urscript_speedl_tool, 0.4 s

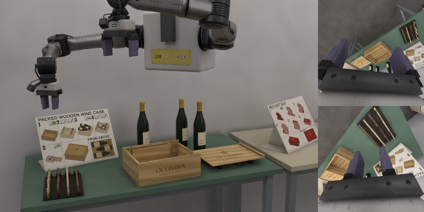R -473 328 1581, 0 100 1, -96 0 28, 36. L -129 85 1247, 0 100 0, -85 0 52, 94. Base. Camera 748, -1 21 98, 100 2 0

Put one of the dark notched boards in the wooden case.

speedl(in_tool([-0.031, 0.018, 0.224, 0.00, 0.01, -0.38]), a=5) # right
rq_move(158) # right
speedl(in_tool([0.000, 0.000, 0.000, 0.00, 0.00, 0.00]), a=5) # left
rq_move(0) # left
set_base([0.000, 0.000, 0.000])
